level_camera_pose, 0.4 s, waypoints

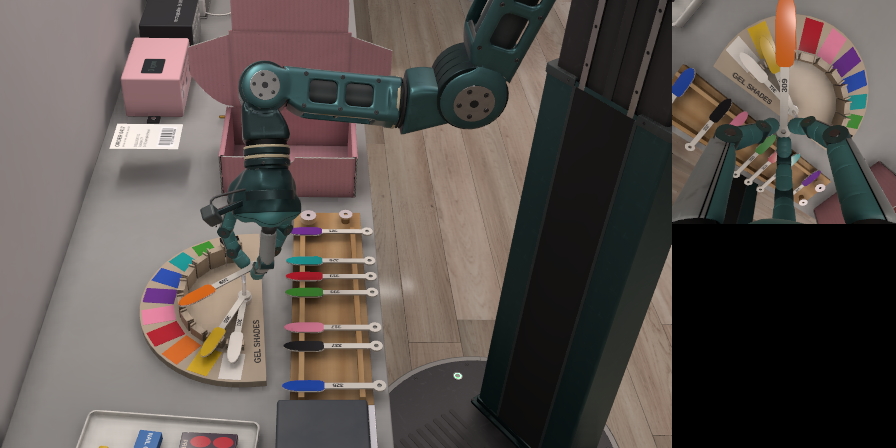R -91 795 875, -14 99 -4, -27 0 96, 14, tips 0 -16 153, 13 7 152, -13 8 152. Base. Camera 897, 2 64 77, 100 -3 0
R477699469486599496473500596014t500500500i500500500m500500500 B500500500

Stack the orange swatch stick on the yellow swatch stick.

R472704472500600500464500593000t500503499i496497498m503499498
